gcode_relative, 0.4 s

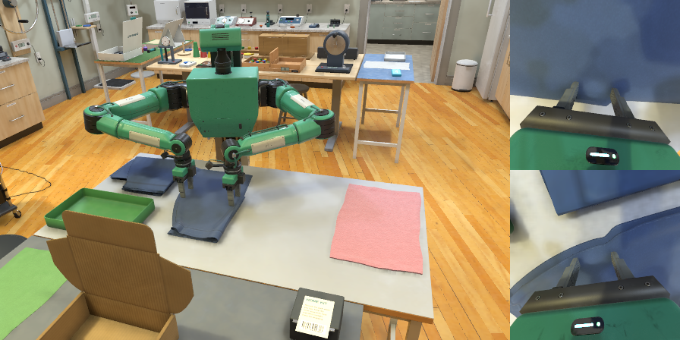R 502 -132 22, 0 0 -100, -96 27 0, 61. L 563 69 20, 1 0 -100, -96 27 -1, 62. Base. Camera 1886 219 854, -88 -4 -47, -3 100 -3

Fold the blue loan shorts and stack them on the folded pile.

T1 G91 G1 X0.0 Y0.6 Z-5.7
T2 G91 G1 X-0.3 Y-0.1 Z-5.2
